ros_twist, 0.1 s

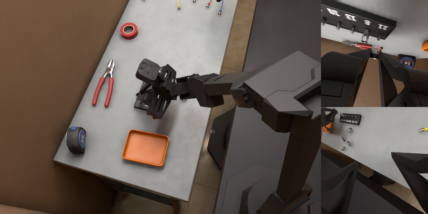R 313 -92 144, 27 51 -81, 56 -77 -30, 66. L 452 261 57, 80 0 -61, 0 100 0, 15. Camera 235 586 735, 19 -40 -89, -95 -29 -8

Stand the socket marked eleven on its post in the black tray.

right_twist: {linear: {x: 0.000, y: 0.000, z: 0.000}, angular: {x: 0.00, y: 0.00, z: 0.00}}
right_gripper: {position: 0.066}
left_twist: {linear: {x: 0.002, y: 0.002, z: -0.006}, angular: {x: 0.03, y: -0.04, z: -0.03}}
left_gripper: {position: 0.011}
